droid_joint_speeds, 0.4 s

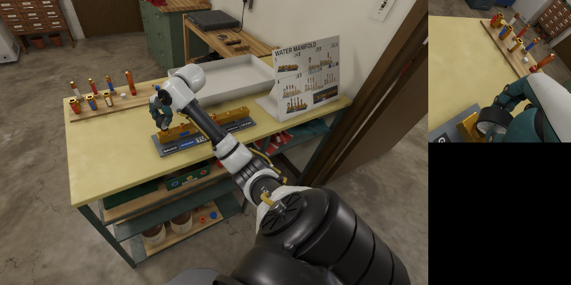R joints 28 36 101 38 -84 2, 554 -396 120, 5 0 -100, 99 10 5, 22, tips 15 27 124, 24 63 126, 6 64 126, -10 40 66, -21 39 59. Torso joints 305. Base. Head -50 44. Camera 77 -68 605, 41 -55 -73, -76 -64 5

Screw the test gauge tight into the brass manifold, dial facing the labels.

[0.00, 0.00, 0.00, 0.00, 0.00, 0.00, 1.00, 0.005, 0.054, -0.018, -0.004, -0.025, -0.009, 0.000, -0.021, -0.011, 0.000, 0.000, -0.007, 0.000, 0.000, -0.004, 0.000, 0.000, 0.000, 0.000, 0.00, 0.00]
